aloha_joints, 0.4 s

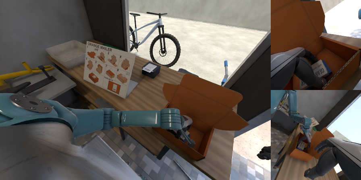R joints 13 59 4 126 98 -69 -32, 396 -241 202, 12 27 -96, 40 87 30, 73, tips 15 3 124, 21 91 125, 4 91 126. L joints 36 15 -56 111 11 -80 56, 442 -15 36, -4 -20 -98, -98 19 0, 66, tips 15 -6 124, 21 -87 125, 4 -87 125. Torso joints 299. Base. Head 38 46. Camera 135 49 555, 55 43 -72, 61 -79 0
[0.630, 0.260, -0.985, 1.929, 0.188, -1.405, 0.970, 0.68, 0.015, -0.006, 0.124, 0.021, -0.087, 0.125, 0.004, -0.087, 0.125, 0.233, 1.032, 0.069, 2.193, 1.710, -1.202, -0.566, 0.77, 0.015, 0.003, 0.124, 0.021, 0.091, 0.125, 0.004, 0.091, 0.126, 0.299, 0.000, 0.000, 0.000, 0.661, 0.805]

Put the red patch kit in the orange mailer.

[0.720, 0.256, -0.928, 2.067, 0.285, -1.602, 0.971, 0.62, 0.016, -0.010, 0.124, 0.021, -0.083, 0.125, 0.004, -0.083, 0.125, 0.234, 1.032, 0.068, 2.194, 1.710, -1.202, -0.564, 0.76, 0.015, 0.002, 0.124, 0.021, 0.091, 0.125, 0.004, 0.091, 0.126, 0.298, 0.000, 0.000, 0.000, 0.658, 0.805]
